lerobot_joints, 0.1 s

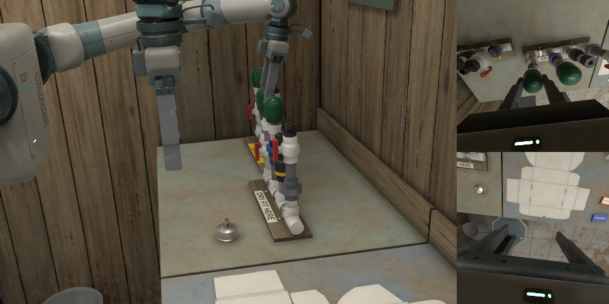R joints -15 134 26 129 127 -68 48, 418 -315 396, 0 0 -100, 0 -100 0, 128. L joints 97 38 -91 68 101 -105 34, 683 329 290, -21 -1 -98, 3 -100 0, 52. Torso joints 759. Base. Camera 439 -1114 682, 8 93 -36, 99 -11 -6
{"right_j1.pos": -15.4, "right_j2.pos": 134.5, "right_j3.pos": 26.2, "right_j4.pos": 129.3, "right_j5.pos": 127.4, "right_j6.pos": -67.8, "right_j7.pos": 48.4, "right_grip.pos": 100, "left_j1.pos": 96.6, "left_j2.pos": 37.7, "left_j3.pos": -90.8, "left_j4.pos": 68.0, "left_j5.pos": 100.6, "left_j6.pos": -104.8, "left_j7.pos": 33.5, "left_grip.pos": 40, "t1.pos": 758.8, "forward.pos": 0.0, "left.pos": 0.0, "turn_left.pos": 0.0}

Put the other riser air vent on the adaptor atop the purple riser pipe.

{"right_j1.pos": -15.3, "right_j2.pos": 134.4, "right_j3.pos": 26.2, "right_j4.pos": 129.4, "right_j5.pos": 127.4, "right_j6.pos": -67.8, "right_j7.pos": 48.4, "right_grip.pos": 100, "left_j1.pos": 95.8, "left_j2.pos": 37.0, "left_j3.pos": -90.6, "left_j4.pos": 67.6, "left_j5.pos": 100.2, "left_j6.pos": -103.8, "left_j7.pos": 34.0, "left_grip.pos": 33, "t1.pos": 758.8, "forward.pos": 0.0, "left.pos": 0.0, "turn_left.pos": 0.0}
